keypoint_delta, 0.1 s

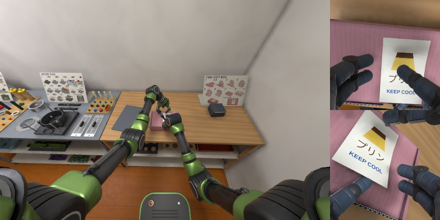R 45 714 523, 19 67 72, 69 -61 38, 32, tips 0 -25 145, 12 24 146, -12 24 146. L -14 694 597, -1 100 5, 100 1 -1, 30, tips 0 24 146, 12 -23 147, -12 -23 147. Base. Head 0 48. Camera 822, 0 74 67, 100 0 0

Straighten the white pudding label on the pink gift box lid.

R500500500497503499503497502t500500501i500500500m500500500 L528517491502499494502500494t500500500i500500500m500500500 B500500500 E501500
